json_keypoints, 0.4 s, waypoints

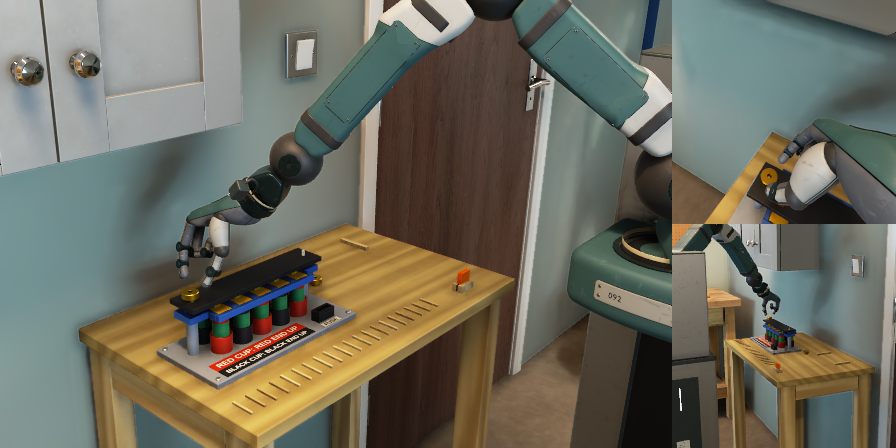R 398 -560 138, 40 0 -92, 1 -100 1, 18, tips 13 24 124, 16 69 125, 6 44 66. Base. Camera 1068 295 628, -71 -61 -35, -66 75 2
{"arm": {"points": [350.2, -559.5, 248.2, 398.1, -541.1, 138.1, 398.5, -579.0, 138.4], "thumb": [12.9, 23.8, 123.7], "index": [16.4, 69.1, 125.1], "middle": [6.4, 44.4, 66.0]}, "base": [0.0, 0.0, 0.000]}

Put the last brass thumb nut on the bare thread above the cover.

{"arm": {"points": [244.9, -572.6, 259.8, 257.2, -559.0, 139.3, 263.8, -601.3, 142.8], "thumb": [15.2, 20.7, 123.7], "index": [15.9, 72.4, 125.1], "middle": [6.4, 43.5, 73.0]}, "base": [-0.1, 0.0, 0.000]}
